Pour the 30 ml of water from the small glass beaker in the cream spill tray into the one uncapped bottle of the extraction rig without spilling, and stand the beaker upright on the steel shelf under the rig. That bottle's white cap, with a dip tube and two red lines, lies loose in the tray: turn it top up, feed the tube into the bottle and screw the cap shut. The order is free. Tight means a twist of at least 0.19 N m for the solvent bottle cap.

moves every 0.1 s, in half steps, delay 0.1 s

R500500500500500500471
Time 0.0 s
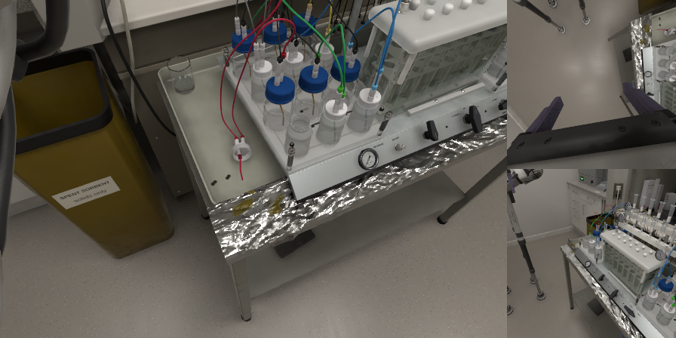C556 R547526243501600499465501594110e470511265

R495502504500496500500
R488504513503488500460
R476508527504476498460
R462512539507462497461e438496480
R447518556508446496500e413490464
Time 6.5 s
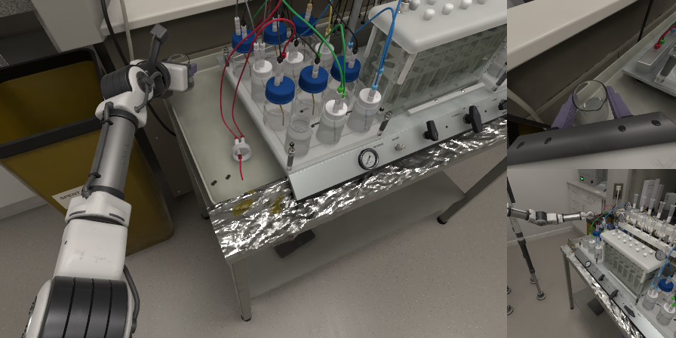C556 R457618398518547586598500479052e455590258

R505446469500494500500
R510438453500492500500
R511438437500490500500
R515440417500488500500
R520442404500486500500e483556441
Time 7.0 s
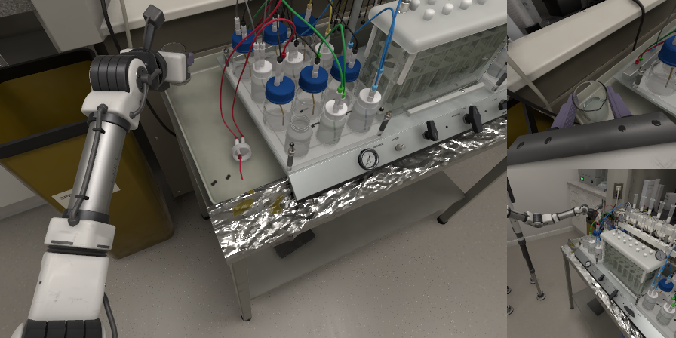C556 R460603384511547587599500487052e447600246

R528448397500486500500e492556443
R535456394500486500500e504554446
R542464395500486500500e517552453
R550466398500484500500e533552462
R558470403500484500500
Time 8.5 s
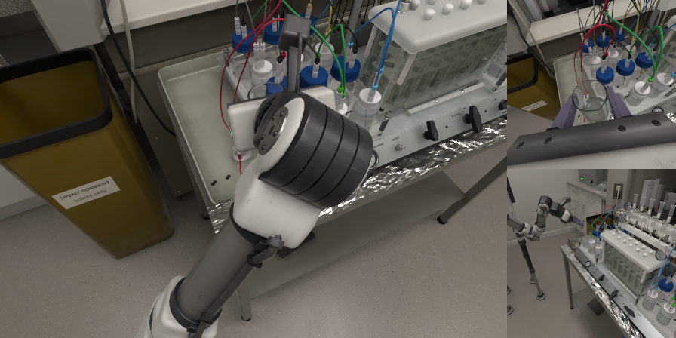C556 R507581329490559580598491519052e465615241

R575504505475500477500
R559510503475500477500
R548514502473500476500
R532520501473500476500
R520522500476500475500e514494508
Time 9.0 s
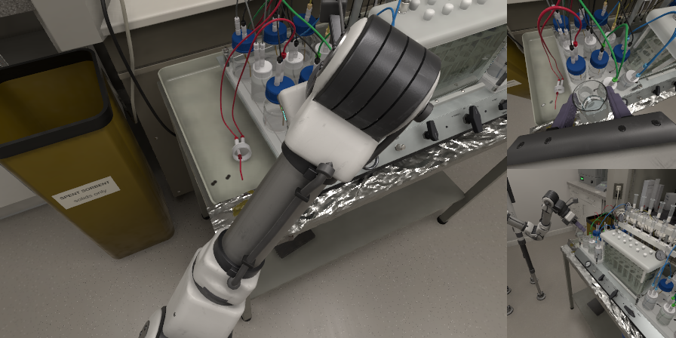C556 R523584330503576564594476524052e476608252

R508524499478500476500e506500502
R504524498476500478500e506502499
R502524497478500479500e507504497
R501522498483500483500e504504498
R500516500487500488500e501502498
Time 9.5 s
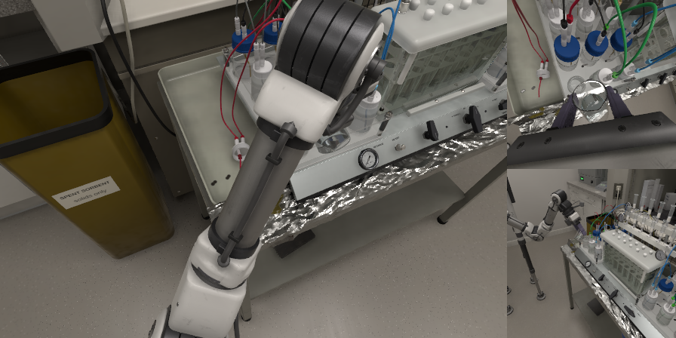C556 R525590329519586548588463531052e479608253

R502512501490500490500
R500506500493500493500
R500506500495500494500
hold
hold
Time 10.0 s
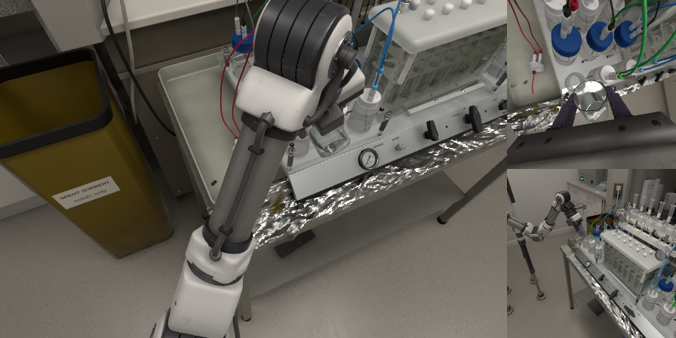C556 R525593329526587541585459534052e479608252

hold
hold
hold
hold
hold
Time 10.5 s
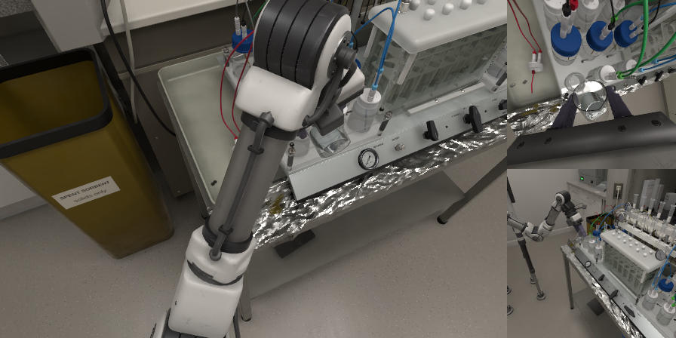C556 R525593329526587541585459534052e479608252

hold
hold
hold
R500500500497500498500
R500500500495500496500
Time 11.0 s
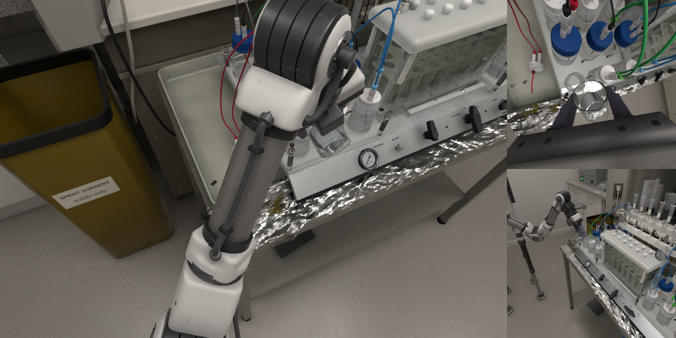C556 R525593329526587541585459534052e479608252

R502502501490500493500
R502502501488500489500e493490507
R502502501487500488500
R500502500487500488500e485490507
R503502500487500488500e485490507
